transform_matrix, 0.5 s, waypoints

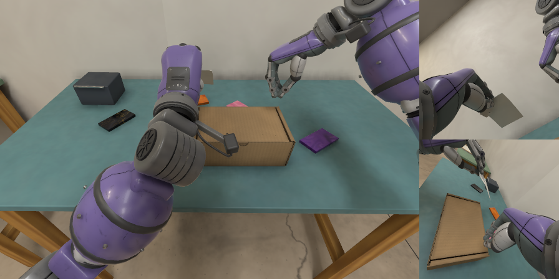R 624 -166 147, 1 0 -100, 53 85 0, 0, tips 15 42 123, 21 52 125, 4 49 125, -12 51 122. L 588 32 215, 92 -1 -40, -40 0 -92, 0, tips 15 -43 124, 21 -53 125, 5 -54 125, -12 -47 121. Base. Head 0 42. Camera 190 0 384, 74 0 -67, 0 -100 0
right matrix: -0.848 0.530 0.005 0.624 0.530 0.848 0.001 -0.166 -0.004 0.004 -1.000 0.147; gripper: 0.000; thumb: 0.015 0.042 0.123; index: 0.021 0.052 0.125; middle: 0.004 0.049 0.125; ring: -0.012 0.051 0.122
left matrix: -0.014 -0.399 0.917 0.588 -1.000 0.003 -0.014 0.032 0.003 -0.917 -0.399 0.215; gripper: 0.000; thumb: 0.015 -0.043 0.124; index: 0.021 -0.053 0.125; middle: 0.005 -0.054 0.125; ring: -0.012 -0.047 0.121
base: 0.000 0.000 0.000
head: 0.000 0.733

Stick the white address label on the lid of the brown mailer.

right matrix: -0.848 0.530 0.005 0.624 0.530 0.848 0.002 -0.165 -0.004 0.004 -1.000 0.147; thumb: 0.015 0.045 0.123; index: 0.021 0.050 0.124
left matrix: 0.000 -0.316 0.949 0.546 -1.000 -0.001 0.000 -0.075 0.001 -0.949 -0.316 0.167; gripper: 0.001; thumb: 0.017 -0.057 0.118; index: 0.020 -0.042 0.121; middle: 0.005 -0.049 0.123
